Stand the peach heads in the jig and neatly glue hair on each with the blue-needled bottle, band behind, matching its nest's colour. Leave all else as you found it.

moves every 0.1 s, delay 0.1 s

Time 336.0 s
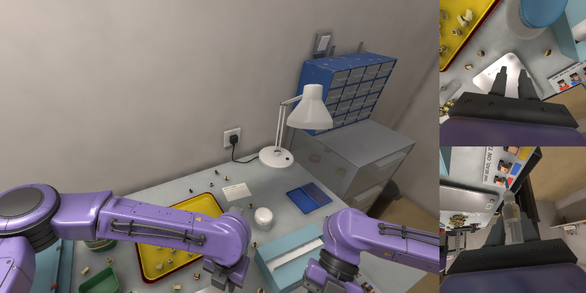C537 R543640277463569438586500449034e628578263 L501653306500600500591500459027e420579303

R527501513
R521501509499500500500
hold
R504500502
hold
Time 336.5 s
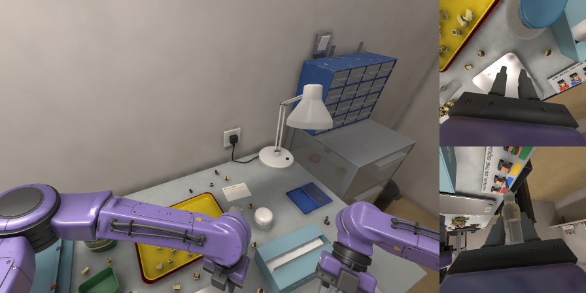C537 R552640281463569438586500449035e629581258 L501653306500600500591500459027e420579303

hold
hold
R500500500500500500507
hold
hold
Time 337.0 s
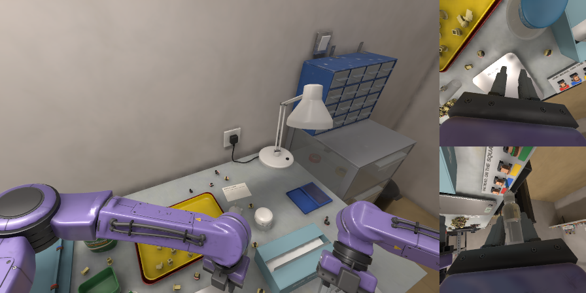C537 R552640282463569438586500449034e629581258 L501653306500600500591500459027e420579303

hold
hold
hold
hold
hold
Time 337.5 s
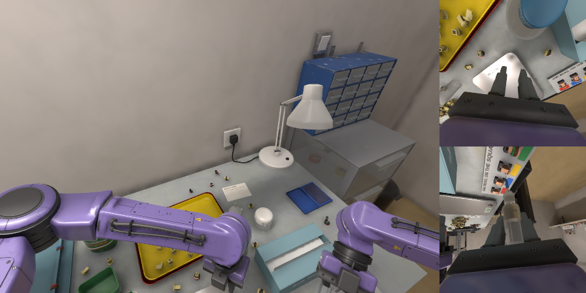C537 R552640282463569438586500449034e629581258 L501653306500600500591500459027e420579303

hold
hold
hold
hold
hold
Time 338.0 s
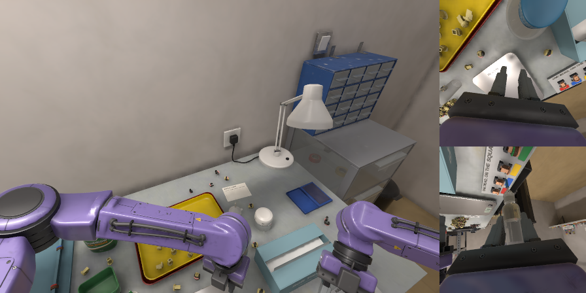C537 R552640282463569438586500449034e629581258 L501653306500600500591500459027e420579303

hold
hold
hold
hold
hold
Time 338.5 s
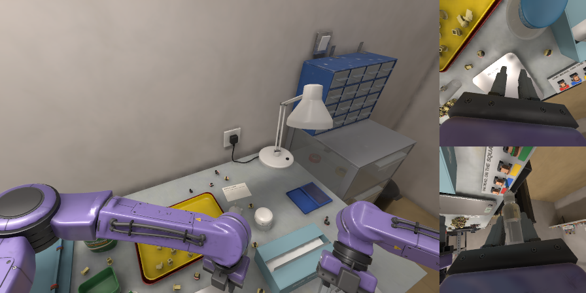C537 R552640282463569438586500449034e629581258 L501653306500600500591500459027e420579303

hold
hold
R505497502500500500509
R510495505
R513492506
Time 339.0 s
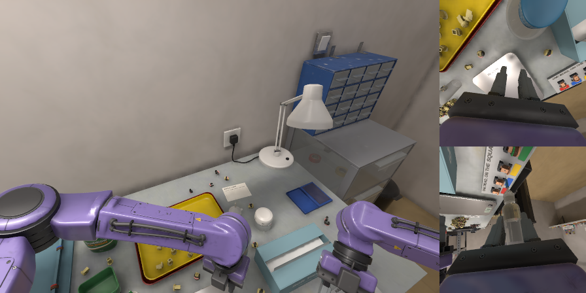C537 R552640282463569437586500449034e629581258 L501653306500600500591500459027e420579303

R513491506
R509492504
hold
hold
hold
